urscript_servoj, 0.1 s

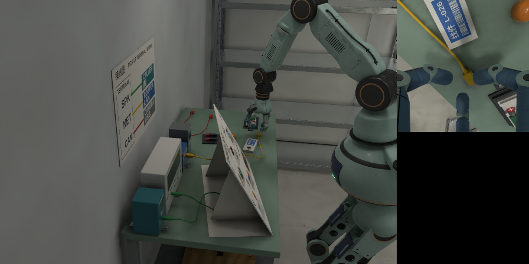R joints 37 41 110 8 24 19, 361 -291 49, 1 -2 -100, 46 -89 2, 30, tips 0 -23 133, 20 11 133, -20 11 133. Torso joints 297. Base. Camera 378 1297 797, 15 -89 -44, -99 -17 1
servoj([0.6426, 0.7081, 1.9148, 0.1324, 0.4125, 0.3353])
rq_move(201)
set_thumb([0.000, -0.023, 0.133])
set_index([0.020, 0.011, 0.133])
set_middle([-0.020, 0.011, 0.133])
set_torso([0.297])
set_base([0.000, 0.000, 0.0000])

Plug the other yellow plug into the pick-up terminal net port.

servoj([0.6508, 0.7721, 1.9096, 0.1636, 0.3512, 0.2930])
set_middle([-0.020, 0.012, 0.133])
set_base([0.000, 0.000, -0.0001])
